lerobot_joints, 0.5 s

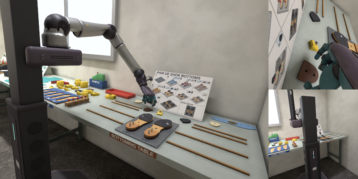R joints 0 85 -31 69 -10 33 108, 552 -277 39, 0 0 -100, -22 -98 0, 39, tips 15 10 115, 15 84 116, 6 43 74, -10 40 66, -22 39 59. Torso joints 852. Base. Camera -328 -803 378, 78 59 -23, 61 -79 7
{"j1.pos": -0.3, "j2.pos": 85.3, "j3.pos": -30.7, "j4.pos": 68.7, "j5.pos": -10.5, "j6.pos": 33.2, "j7.pos": 107.7, "grip.pos": 41, "thumb_x.pos": 14.9, "thumb_y.pos": 9.7, "thumb_z.pos": 115.0, "index_x.pos": 15.2, "index_y.pos": 83.8, "index_z.pos": 115.7, "middle_x.pos": 6.5, "middle_y.pos": 43.4, "middle_z.pos": 74.3, "ring_x.pos": -9.9, "ring_y.pos": 40.3, "ring_z.pos": 65.9, "little_x.pos": -21.6, "little_y.pos": 39.4, "little_z.pos": 59.2, "t1.pos": 852.4, "forward.pos": 0.0, "left.pos": 0.0, "turn_left.pos": 0.0}

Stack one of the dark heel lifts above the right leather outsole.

{"j1.pos": 0.1, "j2.pos": 87.0, "j3.pos": -30.7, "j4.pos": 67.9, "j5.pos": -10.9, "j6.pos": 31.1, "j7.pos": 107.2, "grip.pos": 41, "thumb_x.pos": 14.8, "thumb_y.pos": 9.5, "thumb_z.pos": 115.4, "index_x.pos": 15.2, "index_y.pos": 83.9, "index_z.pos": 115.7, "middle_x.pos": 5.7, "middle_y.pos": 43.9, "middle_z.pos": 74.6, "ring_x.pos": -9.9, "ring_y.pos": 40.4, "ring_z.pos": 65.1, "little_x.pos": -21.5, "little_y.pos": 39.5, "little_z.pos": 59.2, "t1.pos": 852.4, "forward.pos": 0.0, "left.pos": -0.1, "turn_left.pos": 0.0}
